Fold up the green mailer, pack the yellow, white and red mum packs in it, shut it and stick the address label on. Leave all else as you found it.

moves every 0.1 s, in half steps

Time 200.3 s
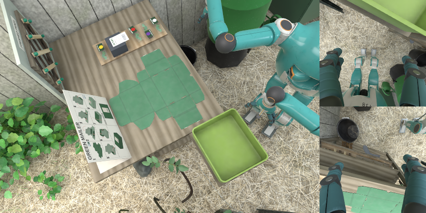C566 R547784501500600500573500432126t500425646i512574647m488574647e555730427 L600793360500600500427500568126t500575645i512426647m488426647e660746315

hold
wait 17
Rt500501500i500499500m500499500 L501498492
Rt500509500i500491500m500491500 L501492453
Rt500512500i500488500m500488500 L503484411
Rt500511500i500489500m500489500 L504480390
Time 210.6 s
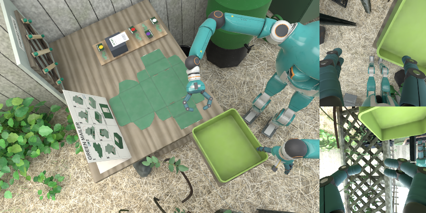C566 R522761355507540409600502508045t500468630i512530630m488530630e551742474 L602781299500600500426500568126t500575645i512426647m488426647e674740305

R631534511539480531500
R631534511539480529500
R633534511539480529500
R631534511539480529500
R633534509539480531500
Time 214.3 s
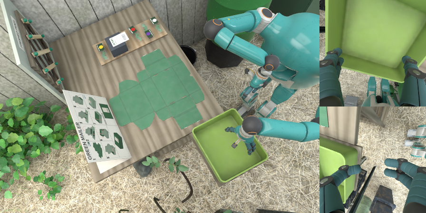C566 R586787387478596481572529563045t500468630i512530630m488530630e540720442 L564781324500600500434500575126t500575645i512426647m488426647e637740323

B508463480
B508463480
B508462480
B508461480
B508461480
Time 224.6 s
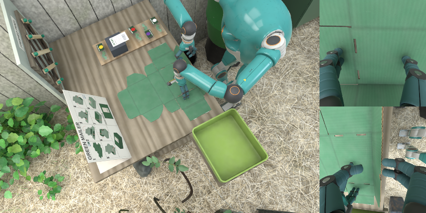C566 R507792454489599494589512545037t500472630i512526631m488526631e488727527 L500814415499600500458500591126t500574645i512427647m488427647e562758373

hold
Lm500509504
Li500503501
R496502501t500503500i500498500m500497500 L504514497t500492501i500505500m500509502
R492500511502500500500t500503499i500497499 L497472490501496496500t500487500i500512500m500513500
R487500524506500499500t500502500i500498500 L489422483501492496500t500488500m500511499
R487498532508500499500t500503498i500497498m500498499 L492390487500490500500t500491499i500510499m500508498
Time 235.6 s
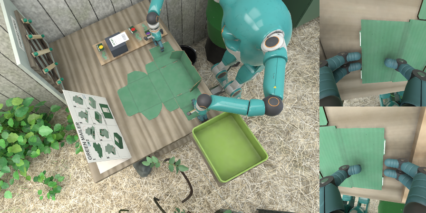C566 R466816494506599484459517590044t500469630i512530630m488530630e492742569 L522817376492599515459483590045t500532630i512470630m488470630e600751352

R509506480 L490506518i500500501
Rm500500501 Lm500500501
R504508489m500498501
R505508491i500496501m500496501 L495506509i500503501m500503502
Ri500495502 Li500504501m500504502
R505506491i500494501m500495501 Lm500505502
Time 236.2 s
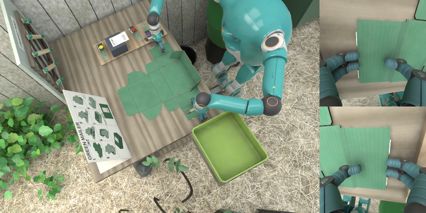C566 R467816493506599485459516590048t500469630i512534630m488534630e491742568 L522817377493599514458484589048t500532630i512467631m488466630e599751352

R505498491m500494501 L495498509i500505500m500506501
R504490489i500493501 L495490509i500506500
R504484489i500492500m500493500 L496484511i500507500m500507500
R504478489i500491499m500492499 L496478511i500508499m500508499
R506474489i500490498m500491498 L496474513i500509498m500509498
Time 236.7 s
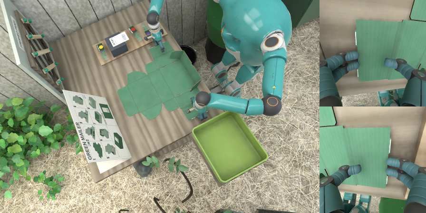C566 R467813492507599485459517590048t500469630i512534633m488534633e491741568 L521814377493599514458484589049t500532630i512466633m488465633e599750352

R508474487 L494474515i500510497m500510497
R510470482i500489497m500490497 L491472520m500511497
R511468476i500488496m500489496 L489468524i500511496m500512496
R514468470 L487468532i500511496m500512496
R517470463i500488496m500489496e493486477 L484470539i500511496m500512496
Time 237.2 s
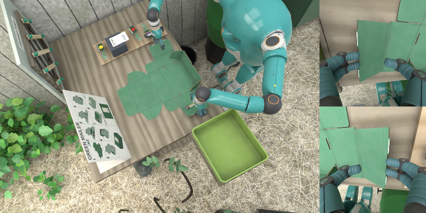C566 R468805490506599485460516590047t500469630i512533631m488532631e491738567 L520805380493599514458485589047t500532630i512467631m488467631e597747353

R520474457i500488497m500489497e492486473 L478474546i500511497m500512497e477490507
R523480452495498497500 L477482550506500501500m500511498e471490510
R523488450493498495500i500491499 L477490550510500502500
R523496452489498494500i500496501m500497501 L477496548513500504500i500503501
R522498454484500490500i500500503m500502503 L478500544515500508500i500498503m500500503
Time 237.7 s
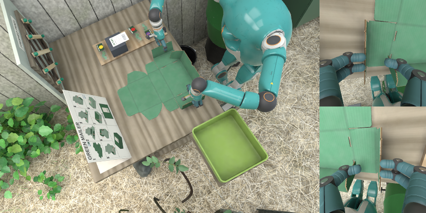C566 R473797479508598480459521589035t500469630i512521626m488520626e490736561 L515798391491598518458480589035t500532630i512480626m488479626e591745355

R518500461482500490500i500503504m500505504 L480500539518500510500i500495504m500497504
R511500478487500494500i500506504m500507504 L489500522513500506500i500493505m500494505
R502498498i500507504m500509504 L498498500507500503500i500491504m500493504
R489486522495500497500i500508504m500509504 L509486476506500501500i500491504m500492504
R475478534495500495500i500508503m500509503 L510476456506500501500i500491503m500491503
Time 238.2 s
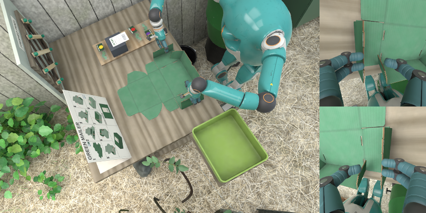C566 R475795476512595472461531587041t500469630i512526630m488527630e490737563 L514796394487595528460469586041t500532630i512473630m488474630e592746355

R452482515498500498500i500506502m500507502 L483480454i500493502m500493502
R435492487502498502500i500503500m500502500 L451492459498500500500i500498500m500497500
R428506462507498503500i500500499m500499499 L425508469492500497500i500501499m500500499
R425516446511500504500 L410516479489500496500
R433522431513502506500i500499499 L404520494487500494500i500502499m500501499
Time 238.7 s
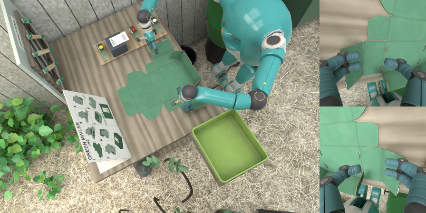C566 R458794471512596475460528587045t500469630i512531631m488531631e486739551 L499795384488596525460472587046t500532630i512469631m488469631e580747360

R447522427513500506500e487508387 L412522505487500494500i500501499
R471514454509500505500e495500426 L445514508490500498500
R491504483 L482506503
hold
hold
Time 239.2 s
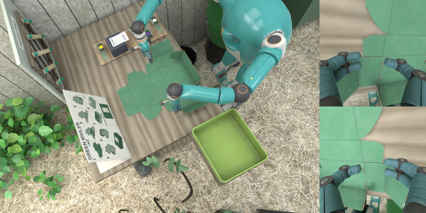C566 R451797461509598481459521589045t500469630i512530631m488531631e485740535 L487798385491598518459480589045t500532630i512470631m488469631e567747368

hold
R498502500
hold
L500502500
hold
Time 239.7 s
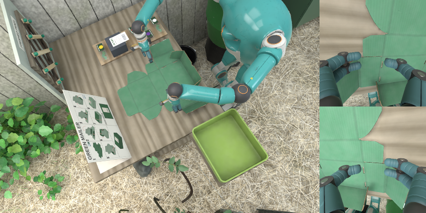C566 R450797462509598481459521589045t500469630i512530631m488531631e485740535 L487798385491598518459480589045t500532630i512470631m488469631e567748368

hold
hold
R500534500500500502500 L498530500500500498500
R500566500502500502500 L498560500498500498500
R502580500504500501500 L498572500496500499500
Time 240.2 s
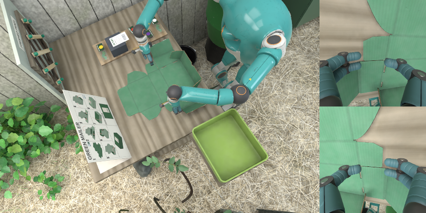C566 R450806462508598482459520589045t500469630i512530631m488531631e484743535 L487807385492598517459481589045t500532630i512470631m488469631e567751369

R500568498504500501500 L498562498496500499500
R502554498 L498550500
R502538498 L498538502
R503520493 L497520507
R506512489 L496508511
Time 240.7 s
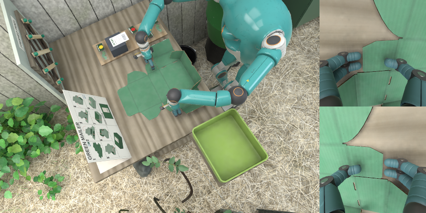C566 R451816461507598484459517590044t500469630i512530630m488530630e484749533 L486817386492598516459483589045t500532630i512470631m488470631e566756370

R508510483500500500500 L492502513
R508510483 L492502513
R506510487 L493502509
Rm500498501 Lm500502500
Li500503500m500503500
Ri500497502 Lm500504500
R505508491i500496502m500496502 Li500504500
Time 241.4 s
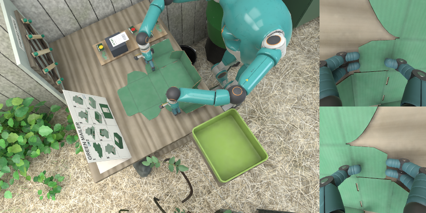C566 R451816459506599485460516590047t500469630i512533630m488533630e484749531 L486817387493599515458483589048t500532630i512467631m488467631e564756371

R505500491 L497496507m500505500
R505492491i500495502 L497488507
R505486491m500495501 L495482507i500505500m500506500
R505480491i500494499m500494499 L495478507m500506499
R507476491i500493498m500493498 L496476511i500506499m500507499
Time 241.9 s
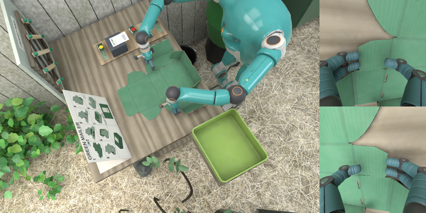C566 R451813459507599485460517590048t500469630i512534633m488533633e484747532 L486814387493599515458483589047t500532630i512468632m488467632e564755371

R506474489 L496476513i500506498m500507498
R508472485i500492497m500493497 L492474517
R511470480i500492497m500492497 L491470522i500507498m500508498
R514468474i500492497m500492497 L488468528i500507498m500508498
R517470467i500492497 L487472532i500507498m500508498
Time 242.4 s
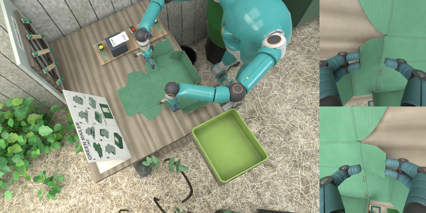C566 R452806457506599484460517590045t500469630i512531631m488531631e485744530 L484806390493599515458484589046t500532630i512469631m488468631e563751372

R518476461m500493498 L483476537m500508498
R520482459497498496500 L482482541
R522488456493498495500 L480488543507500503500
R520494461491500495500i500497501m500498501 L482494539508500503500i500501501m500502501
R517498467491500495500i500500503m500501503 L484498531511500504500i500498502m500500502
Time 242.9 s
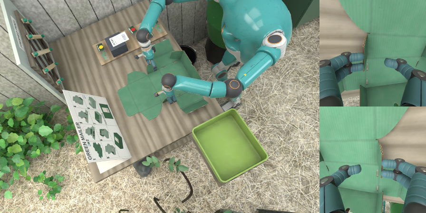C566 R457799447508598481460521589038t500469630i512524627m488523627e485742524 L480800399491598518459480589039t500532630i512476628m488476628e559748376

R510500482491500493500t500506500i500497503m500497503 L490498518511500504500t500494499i500503502m500503502
R491498524489500494500t500507500m500498503 L511496476511500504500t500501500i500499502m500499502
R473498563489500494500e494500568 L527496437511500504500t500494498i500505501m500504501
R467516576487500494500t500502499i500501501m500501501 L534514426513500506500t500490496i500508498m500508498
R470540569485500494500t500504498i500497499m500497499 L532540433515500508500t500486494i500512496m500511496
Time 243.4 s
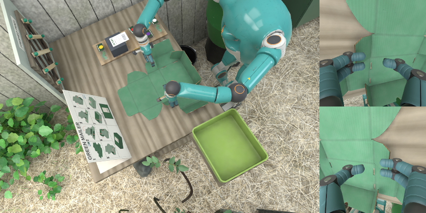C566 R453799455512595472461531587029t500475630i512521630m488521630e484743535 L484800391487595527460470586030t500526628i512480629m488479629e566751369

R479558548485500492500t500507497i500494498m500494498 L523560450515500506500t500498501i500499501m500499501
R489558522487500492500t500501500i500499500m500499500 L511558476513502506500t500502503e522530485
R499540496491500495500t500499501i500502501m500502501 L497540505509500505500i500493503
R511516476493500497500 L489516524507500503500
R519488463492500497500t500499501 L483490537508500503500m500499501
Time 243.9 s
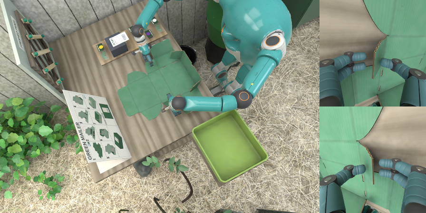C566 R451810460517591462462541583025t500478629i512520630m488520630e484751541 L486811386483591537462459583027t500523629i512479630m488479630e571758366

R520468457487500494500 L482470541513500506500
R520460455483500492500 L480462545517500508500
R521466452480500491500 L479466550520500509500
R523478452480500491500 L475476550520500509500
R523490450480500491500 L477490550520500509500
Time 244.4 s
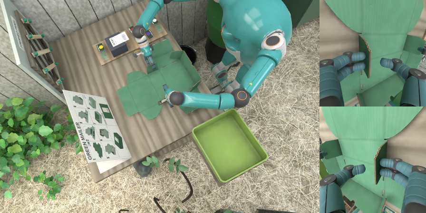C566 R457802446523582448466557575028t500477629i512522630m488522631e484753539 L480803400476583551465444575028t500523629i512478630m488478631e568759368

R523502452480500491500 L479504548520500509500
R520512457483500492500 L480514543517500508500
R515520465487500494500 L483520535513500506500m500501499
R512522474489500496500 L488522526509500505500
R506514487i500500501 L494514513
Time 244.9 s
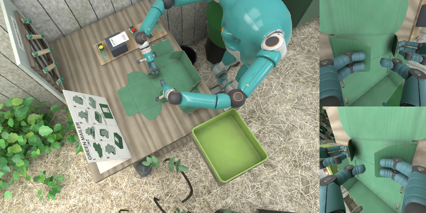C566 R462805435528572437470569566028t500477629i512522630m488522631e485760535 L475806411471573562470432566028t500523629i512478630m488478630e566766370

R502504498504500499500 L498504502498500498500m500501500
R497496507517498504500i500500501 L503496493487502492500
R496492511527496508500 L506492489478504485500m500500501
R492490513534496511500 L506490485471504480500
R492492517536496511500 L506490483468502478500
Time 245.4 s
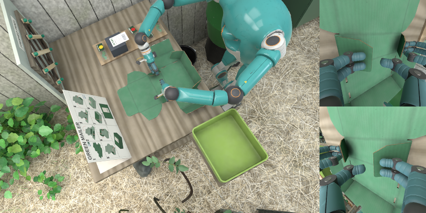C566 R461804437526583451465555576027t500477629i512521631m488522631e484753529 L476805409480584551465445576028t500523629i512479630m488478631e562759373

R491494520536496509500 L508492483470502478500
R491496520538496509500 L509496480470504476500i500499501
R491500520537496507500 L509498480470504476500
R489502520537498507500 L509500480470502476500
R491504520537498507500 L509504480472502476500
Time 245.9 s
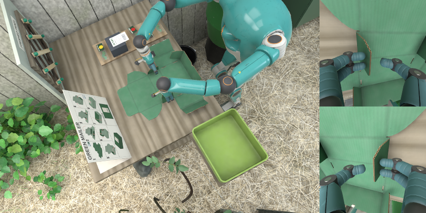C566 R459804443521596484460524589028t500477629i512522631m488522631e487746515 L479804403501597525459477588028t500523629i512478631m488478631e553750383

R492504517535498505500i500500499 L508504483474502476500
R495504509523498503500 L505502491484502484500
R498502502 L502502498
Li500501499
hold
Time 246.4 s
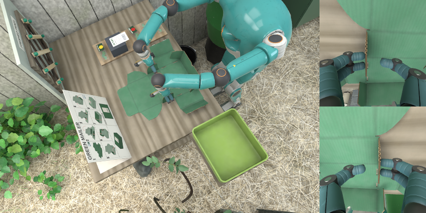C566 R458804446519598500459507591028t500477629i512522630m488522631e490745506 L480805400513598513458493591028t500523629i512478631m488478631e547748392

hold
hold
hold
L500498502
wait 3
R498506512510500499500t500505500i500495500m500495500 L508504487495500493500t500495500i500505500m500506499
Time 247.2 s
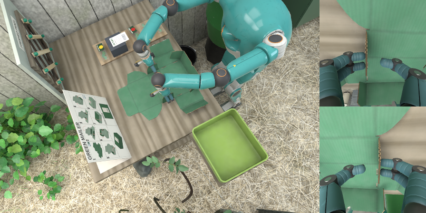C566 R458804447519598501459507591027t500477629i512522630m488522631e490745506 L480805400513598513458494591028t500523629i512478630m488478631e547748391

R496510525516500500500 L515508478490500487500
R497506519512500500500m500495500 L510506484493500491500
Rt500503500i500495500m500495500 Lt500497500i500505500m500505500
R500500500t500502500i500495500m500495500 Lt500498500i500505500m500505500
Rt500503500m500495500 Lt500497500i500505500m500505500
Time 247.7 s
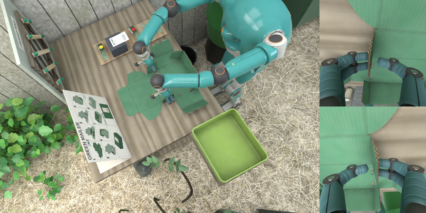C566 R457805450519598508459500591014t500483630i512514630m488514631e491745504 L482806397519598509458500591015t500517630i512486630m488486631e546748394

Rt500503500i500495500m500495500 Lt500497500i500505500m500505500
Rt500504500i500495500m500495500 Lt500496500i500505500m500505500
Rt500504500i500495500m500495500 Lt500496500i500505500m500505500
Rt500504500i500495500m500495500 Lt500496500i500505500m500505500
Rt500504500i500495500m500495500 Lt500496500i500505500m500505500
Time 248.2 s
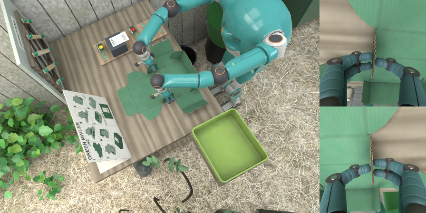C566 R457806450519598508459500591003t500488630i512508630m488508631e491745504 L482806397519598509458500591003t500512630i512493631m488492631e546748394

Rt500504500i500495500m500496500 Lt500496500i500504500m500504500
Rt500500499i500499500m500499500 Lt500500499i500501500m500501500
Rt500506495i500495496m500495496 Lt500494495i500505496m500505496
Rt500513489i500490492m500489492 Lt500487489i500510492m500511492
R500500500498500502500t500518486i500486490m500485489 L500500500498500502500t500482486i500514490m500515490
R504498501496500511500t500517488m500486491 L504498501494500511500t500483488m500514491
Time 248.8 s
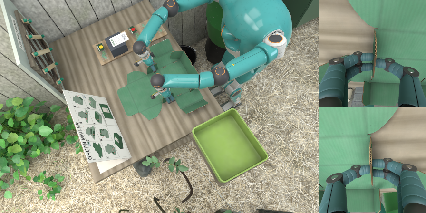C566 R457806450517598508459500591000t500491628i512506629m488505630e491745505 L482806397517598507458500591000t500510628i512495629m488495630e547748393

R511496504491500520500t500517488i500486491e481470561 L509494505491500520500t500483488i500514491m500515491
R515492506488500526500m500485491 L513492506490500526500
R517494508486500530500 L515494508486500530500
R520496509485500533500i500485490 L517496508487500532500i500515490
R520498509485500533500 L517496508487500534500
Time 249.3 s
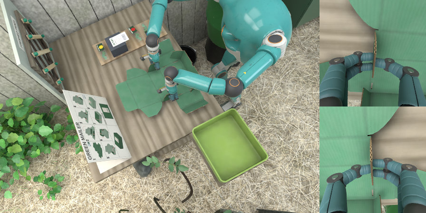C566 R460804451493600497459500591000t500491628i512506630m488506630e486737523 L485804398494600497458501591000t500510629i512495630m488495630e560745375

R519498507485500533500 L518496510485500535500
R520500509485498533500 L518500510485500533500
R520502509485498533500 L518500510487500532500
R520504509486500530500 L518502510487500532500
R517504506489500524500 L513504508490500526500e524496482
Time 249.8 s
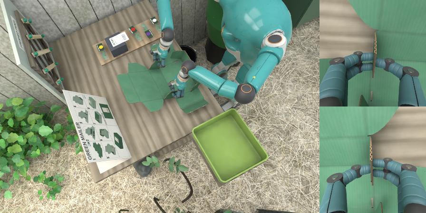C566 R464803453462591483460501591000t500491628i512506630m488505630e486732535 L490803401461591482459500591000t500510629i512495630m488495630e571744366

R510504502494498513500 L507504505494500513500
hold
hold
hold
R511508504e502494498 L509506505
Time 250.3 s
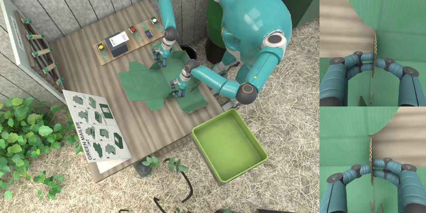C566 R465803454459589481459501591000t500491628i512506630m488505630e486732537 L490803401458589481459501591000t500510629i512495630m488495630e572743365

R520512509t500514491i500487491m500488493 L520510509t500486490i500512491m500512493
R526516510t500510494i500490493m500490495 L524516511t500489493i500510493m500509495
R526522512502500500500t500508495i500492494m500493496 L524520511t500492495i500508495m500507496
R524528513t500507496i500493496m500494497 L524526511t500493497i500507497m500506497
R524532511t500505497i500494497m500495497 L522530509t500495497i500506497m500505497
